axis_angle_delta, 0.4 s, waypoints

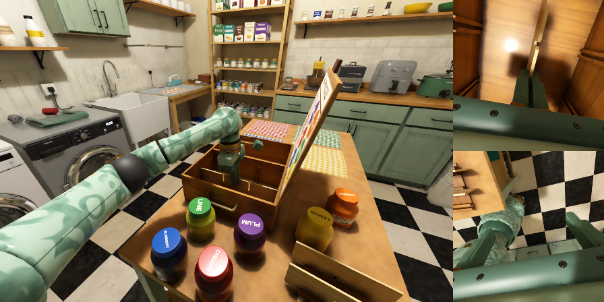R 349 -342 236, -5 0 -100, 0 -100 0, 110. L 627 204 67, 0 -15 -99, -100 1 0, 3. Base. Head 25 30. Camera 196 38 449, 79 37 -50, 42 -91 0

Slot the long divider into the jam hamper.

right position: -0.1 0.0 0.0; rotation: 0.32 -0.95 0.06 0.3
left position: 0.0 0.0 -0.1; rotation: 0.97 0.11 0.21 0.9; gripper: 3.0
base: 0.0 0.0 0.0
